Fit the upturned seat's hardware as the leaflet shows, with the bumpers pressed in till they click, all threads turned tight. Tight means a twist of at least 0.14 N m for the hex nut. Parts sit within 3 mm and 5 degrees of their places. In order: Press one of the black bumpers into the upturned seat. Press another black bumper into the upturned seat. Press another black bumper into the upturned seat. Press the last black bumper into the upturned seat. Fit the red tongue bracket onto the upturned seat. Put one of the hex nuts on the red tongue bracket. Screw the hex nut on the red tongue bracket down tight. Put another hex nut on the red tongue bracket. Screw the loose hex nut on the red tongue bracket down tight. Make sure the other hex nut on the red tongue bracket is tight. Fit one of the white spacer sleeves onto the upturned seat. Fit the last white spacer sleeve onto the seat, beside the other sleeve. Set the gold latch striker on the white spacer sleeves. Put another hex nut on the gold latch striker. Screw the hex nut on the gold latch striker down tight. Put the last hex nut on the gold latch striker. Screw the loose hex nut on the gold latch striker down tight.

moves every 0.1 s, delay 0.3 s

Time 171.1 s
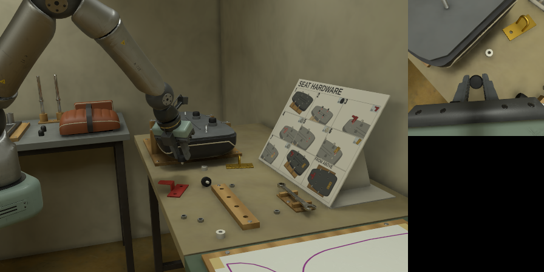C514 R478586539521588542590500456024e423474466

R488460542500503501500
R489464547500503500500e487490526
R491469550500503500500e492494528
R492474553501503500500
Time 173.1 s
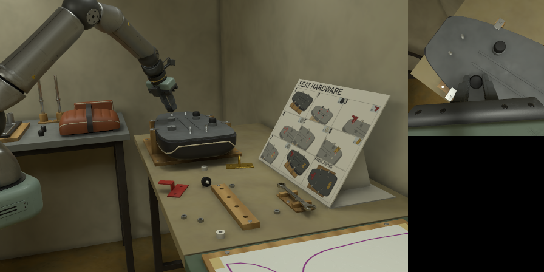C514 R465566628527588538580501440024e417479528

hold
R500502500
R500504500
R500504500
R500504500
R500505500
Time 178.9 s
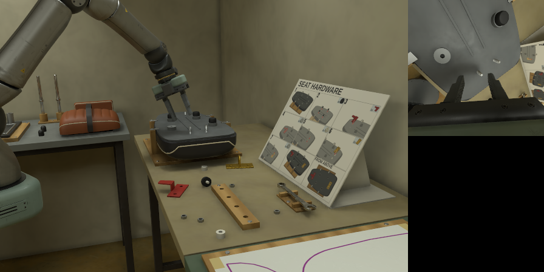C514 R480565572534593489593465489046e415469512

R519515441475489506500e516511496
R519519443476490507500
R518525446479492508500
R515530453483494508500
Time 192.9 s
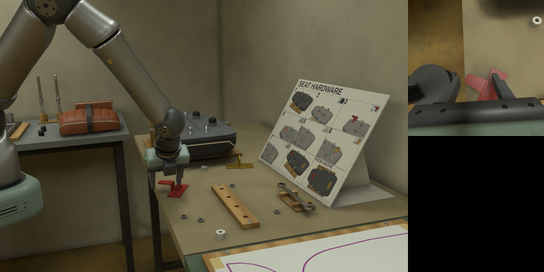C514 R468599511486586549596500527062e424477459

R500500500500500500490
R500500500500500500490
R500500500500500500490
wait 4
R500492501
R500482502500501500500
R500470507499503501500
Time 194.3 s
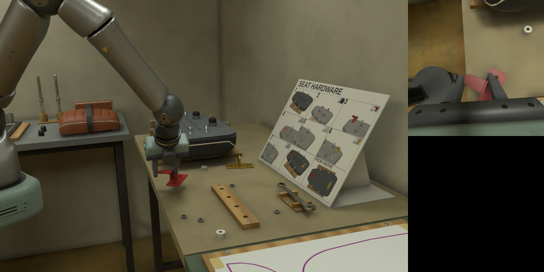C514 R468589514487586548597501524045e420473462

R497470552494510502500
R498475554493512502500
R498478555493512502500
R498482557494513500500
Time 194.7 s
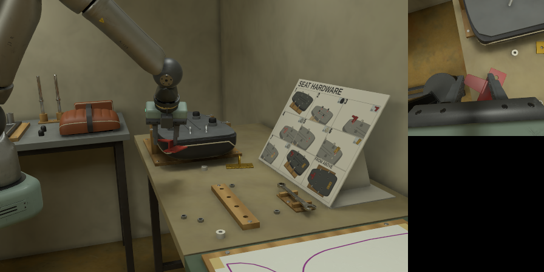C514 R468571532488590542599508511045e411463476

R498484557494514499500
R498486558494514499500
R498489559495514498500
R498491559496515496500
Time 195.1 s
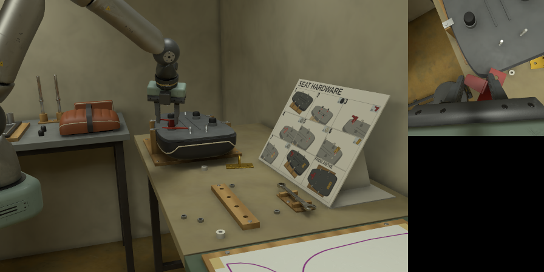C514 R468562557494594534599510491045e408460492

R498492560497515496500
R499493561499515495500
R499495560500514494500
R498496561502513494500
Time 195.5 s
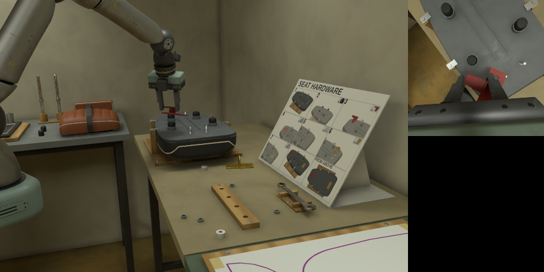C514 R468557583504596527595505469045e407463508

R499497561503513494500
R499499561504512494500
R499501562506511495500
R499503561507510495500
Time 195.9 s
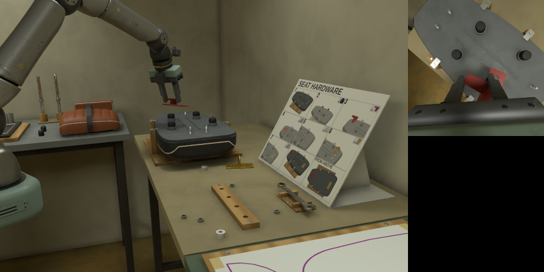C514 R468555611517595525587498450045e406469526

R499506560507509495500
R498510560508507496500
R499514557508506497500
R500517544506504498500
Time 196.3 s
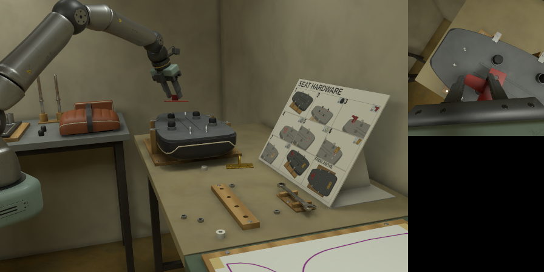C514 R468556638529591529577496436045e404482545

R501520531504503498500
R502516516503502499500
R501511505
R501504500
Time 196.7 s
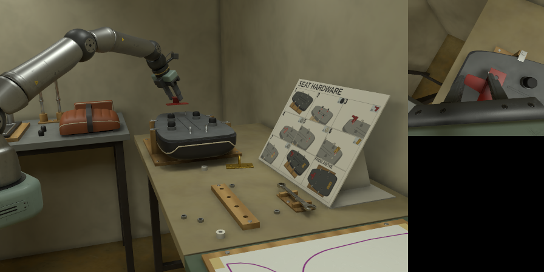C514 R468563661535587534571499430045e403502561

R501502499
hold
R500499499
hold
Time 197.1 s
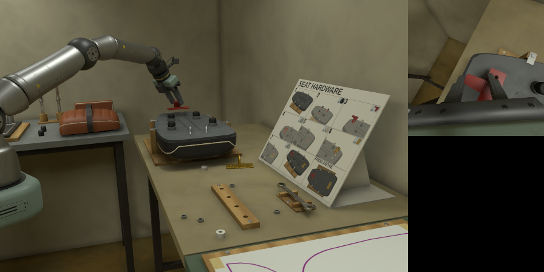C514 R469567664536586536571500429045e404509564

hold
R500501500
R500503500501500500500
R501504499501501500500
R501503499502501500500
R501503500501501500500
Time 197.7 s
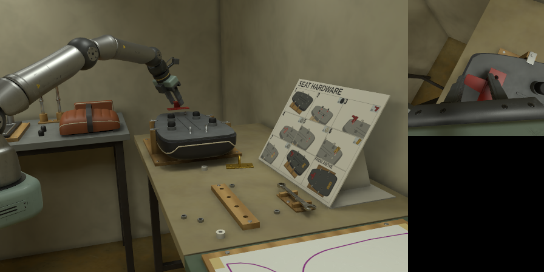C514 R469567663536586536571500429045e404509564

R501503500
R500505500500500500500
R500504499
R500503499
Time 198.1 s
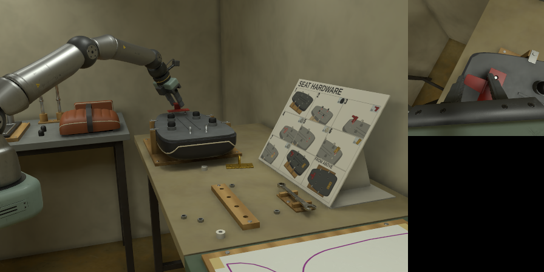C514 R469569663537585537570501428045e404507563

R500504500
R500505500
R500504500
R500504500
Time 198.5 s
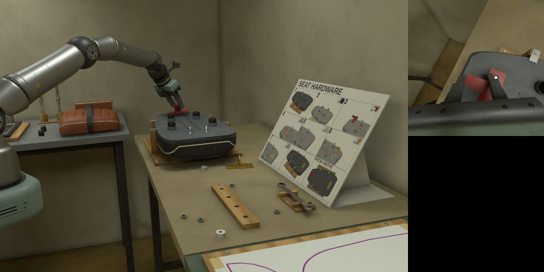C514 R469571663537585537570501428045e404508563

R500504500
R500503500
hold
hold
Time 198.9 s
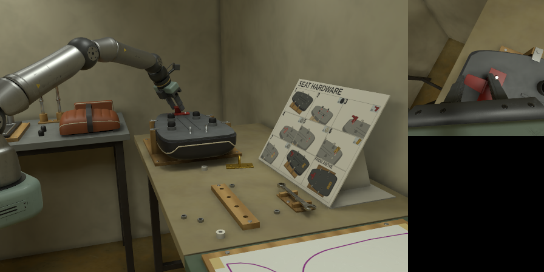C514 R469573663537585537570501428045e404508564

R500500500
R500500500501500500515
hold
hold
hold
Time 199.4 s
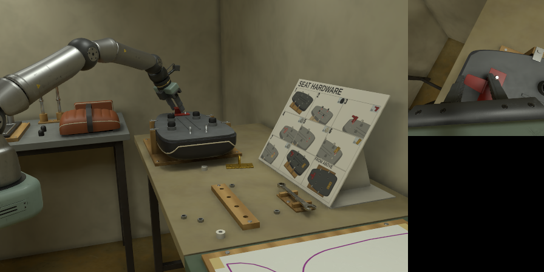C514 R469573663537585537570501428045e404509564

R500499500
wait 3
R499493498
R499486493500501500500
R502482478500502500500
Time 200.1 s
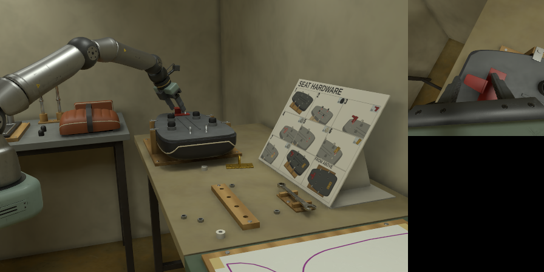C514 R469573663537585538570502428060e404508563

R506482464500503500494
R511484451500504500500
R515489444499505500484
R517492440499505500500
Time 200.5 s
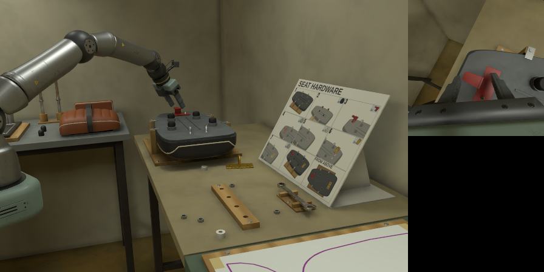C514 R469568659537585537569502427060e403500560

R517495440500506500475
R517498440500507501500
R518499441499507501494
R520499440499508500500
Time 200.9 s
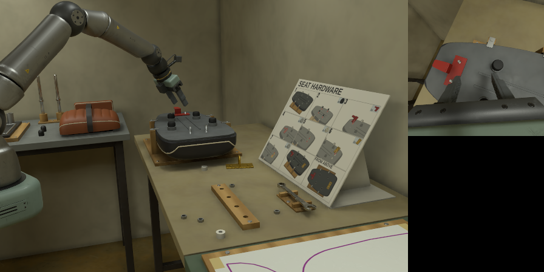C514 R474563635540585534563501423060e401481546

R520500440499508500500
R519502441500508500500
R520503441500509500500
R520503441499509500500
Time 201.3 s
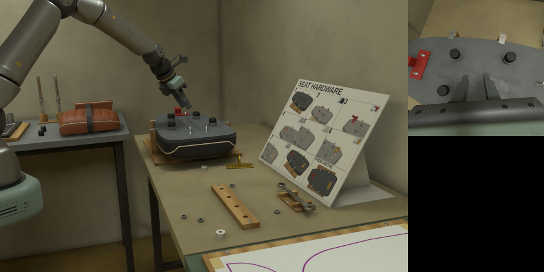C514 R481562608544585530554502416029e399470533

R520503441499509500500
R520504440500509499500
R520505441500509499500
R521505442499509500500
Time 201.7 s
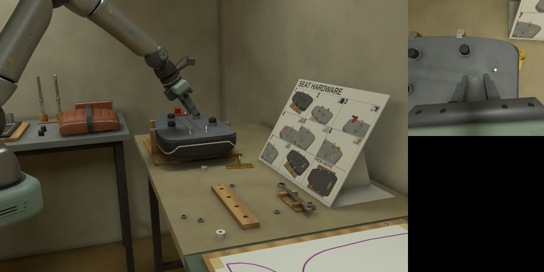C514 R489563581547585524543501410029e400464523

R522506441499509500500
R521507441500509500500
R521508442500509500500
R522509442500509500500
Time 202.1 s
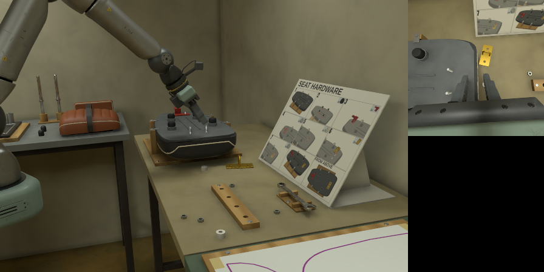C514 R497565554551585516530501405029e401461514

R523509442500508499500
R523510443499508499500
R523512443499508500500
R523513444500507500500
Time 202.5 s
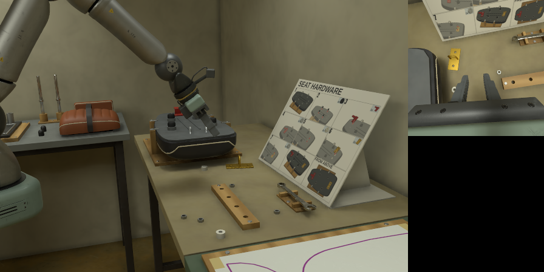C514 R506568527553584509516501401029e407462504

R524514444500507500500
R525516446500507500500
R526519448500506499500
R527523450500505499500
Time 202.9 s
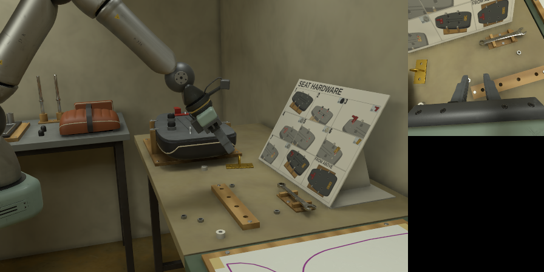C514 R515574501554584503505500400029e415465494

R527526456500505500500
R523525470500504500500
R518523483
R512516493
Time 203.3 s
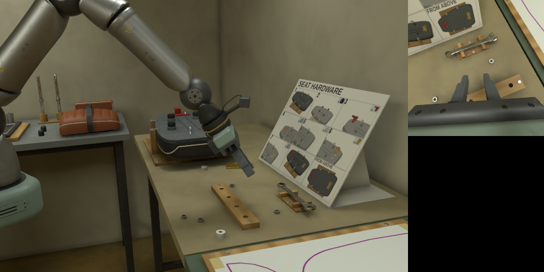C514 R526582477554584498495500400029e426474482

R506509498
R502503500
hold
hold
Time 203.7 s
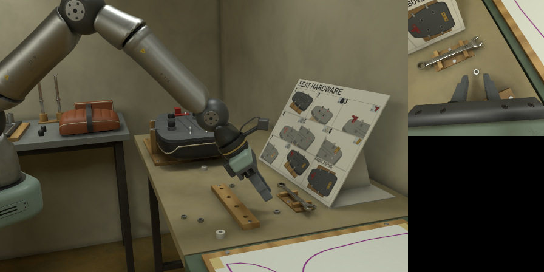C514 R534592468554584496492500400029e434483476

hold
R504506501499500495500
R509513500499500490500
R511516500500500490500
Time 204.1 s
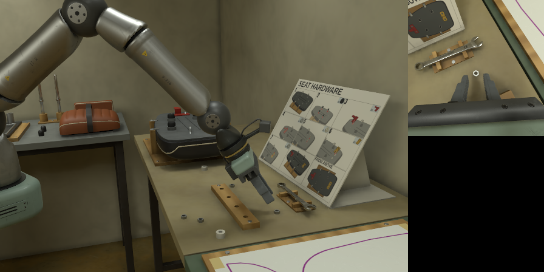C514 R534593468554584496492500400029e435484476

R511514499500500493500
R508510500500500496500
R505506500
hold
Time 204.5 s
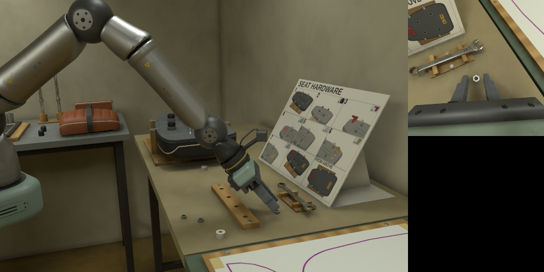C514 R538598467564577495492500400029e437488476

hold
R500500500500500500471
hold
hold
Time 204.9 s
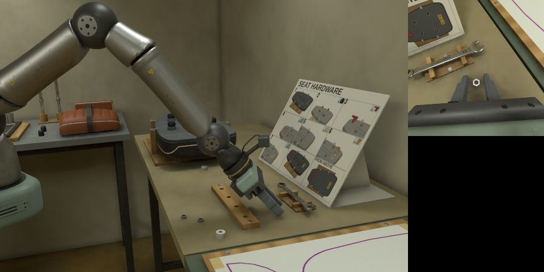C514 R540600467565575495492500400029e439491476

hold
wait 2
R497493502
R493485506
R487478518499498500500
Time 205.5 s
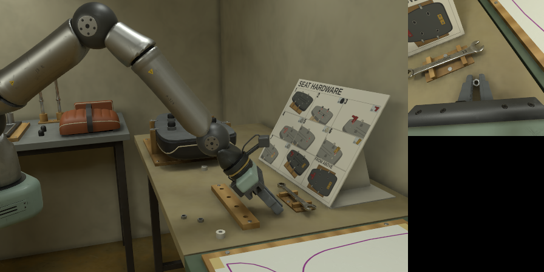C514 R540600467565575495492500400012e440491476

R483474532499495501500
R480473545499493501500
R478475552499491501500
R478477556499490502500
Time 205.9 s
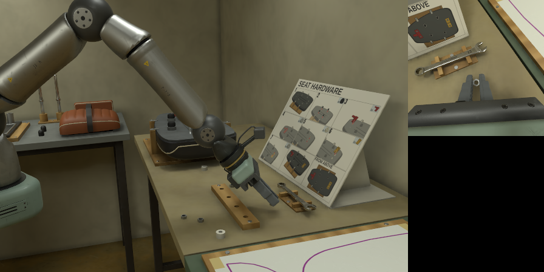C514 R537595471566575495493500400012e436485479

R479478557499489502500
R479480558499488501500
R478482559499487501500
R479483559499486501500
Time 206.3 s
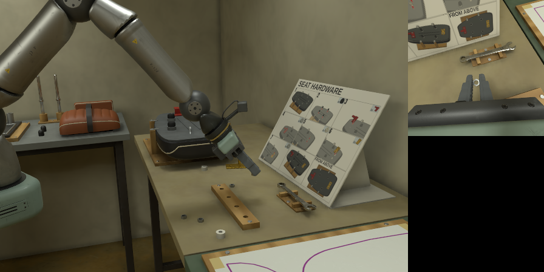C514 R529583494564577503506498400012e427474490

R479484559499485502500
R479484560500484502500
R479484561500484501500
R479486561500483501500
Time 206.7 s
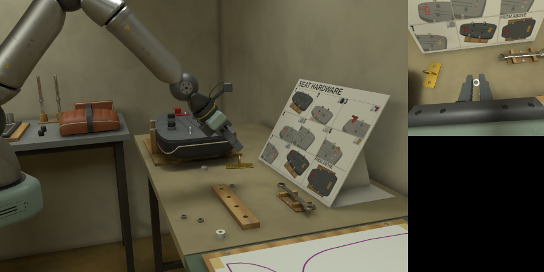C514 R520575520562578514526496403012e418468498

R478487561500483501500
R479487560500483500500
R478488561501482500500
R478489561501482501500
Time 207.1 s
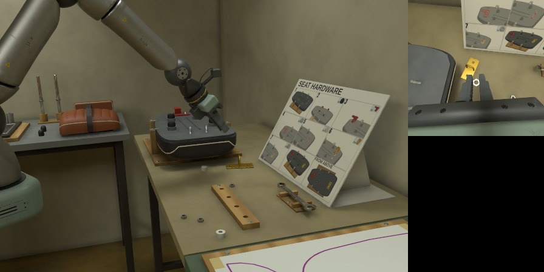C514 R511568548555579528549497413012e415466501

R478489561501482501500
R478490562501482500500e514513508
R478491561501483500500
R479492560502483500500
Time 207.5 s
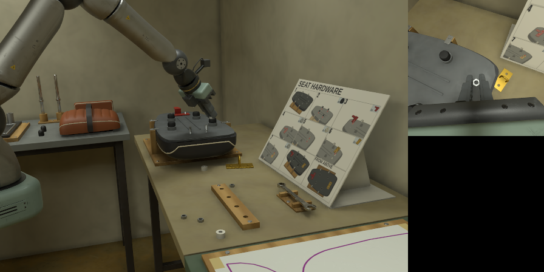C514 R503562575545579541571497429012e416468504

R478493562502483500500
R478495562502484500500
R477497562502485500500
R478500561502486500500
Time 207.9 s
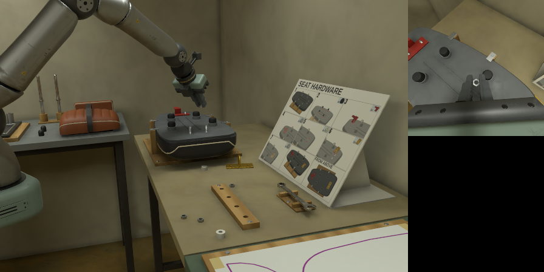C514 R494558603532579553587498451012e422474509

R479503560502487500500
R479508559503488500500
R480514554503489500500
R485521541502492500500
